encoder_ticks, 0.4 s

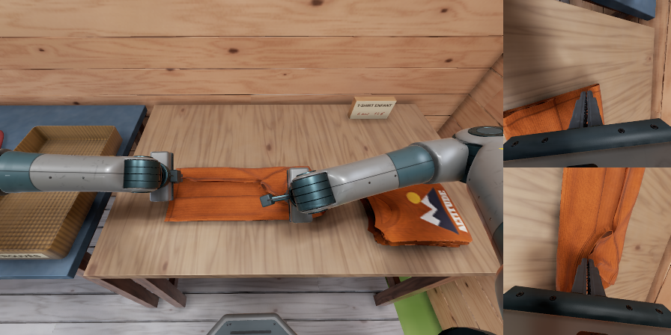R joints 71 35 -103 134 -147 91 13, 503 -123 833, 49 0 -87, 87 1 49, 3. L joints 73 49 -104 125 28 -73 2, 589 228 824, 57 0 -82, 82 1 57, 3. Torso joints 720. Base. Camera 132 -1 1440, 63 -1 -78, -2 -100 0
2851,2441,878,3574,372,3088,2197,3,2880,2604,860,3474,2370,1219,2072,3,720,0,0,2048

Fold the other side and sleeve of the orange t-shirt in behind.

2845,2440,874,3577,359,3094,2202,6,2876,2604,859,3476,2362,1216,2076,6,720,0,0,2048
